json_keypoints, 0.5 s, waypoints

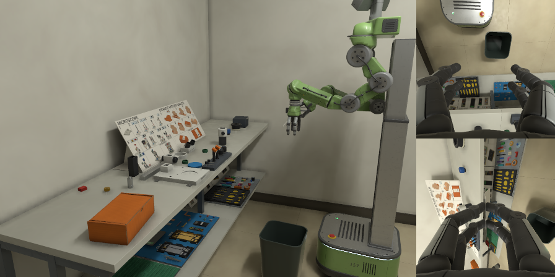R 456 -115 188, 77 13 -62, -61 -10 -78, 0, tips 19 -5 145, 18 5 145, -18 5 145, -18 -5 145. L 400 167 146, 0 0 -100, -1 100 0, 90, tips 18 53 147, 18 -53 146, -18 -53 147, -18 53 146. Base. Camera 0 2063 596, 44 -86 -25, -89 -45 -2
{"right": {"points": [363.6, -131.3, 263.2, 462.2, -114.4, 196.3, 449.9, -116.4, 180.6], "thumb": [18.6, -5.1, 145.3], "index": [18.4, 5.0, 144.7], "middle": [-18.4, 4.9, 144.7], "ring": [-18.4, -5.2, 145.3]}, "left": {"points": [399.9, 166.5, 266.3, 399.4, 221.6, 146.3, 399.9, 111.4, 146.3], "thumb": [18.2, 53.4, 147.0], "index": [18.4, -52.8, 146.4], "middle": [-18.4, -52.6, 146.7], "ring": [-18.4, 53.0, 146.2]}, "base": [0.0, 0.0, 0.000]}

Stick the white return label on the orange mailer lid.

{"right": {"points": [364.5, -132.2, 262.7, 463.2, -115.4, 195.7, 450.9, -117.4, 180.1], "thumb": [18.6, 17.1, 132.1], "index": [18.4, -22.1, 127.7], "middle": [-18.4, -22.1, 127.7], "ring": [-18.4, 26.0, 124.2]}, "left": {"points": [400.8, 165.4, 266.1, 400.2, 220.2, 146.2, 400.7, 110.6, 146.1], "index": [18.4, -52.5, 146.5], "middle": [-18.4, -52.5, 146.8], "ring": [-18.4, 53.4, 145.9]}, "base": [-41.8, 126.6, 0.028]}
